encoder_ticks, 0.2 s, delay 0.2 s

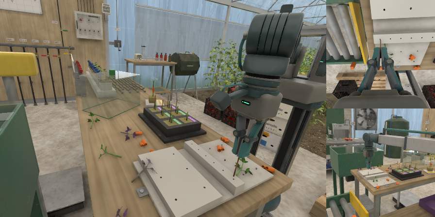R joints -26 91 182 179 0 -91 26, 789 356 975, 0 0 -100, 0 -100 0, 2. Torso joints 695. Camera 1099 542 1174, -46 -81 -35, -88 47 7
1755,3086,182,179,2048,1012,2342,2,695

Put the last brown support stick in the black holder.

1795,3117,162,159,2017,1017,2278,0,695
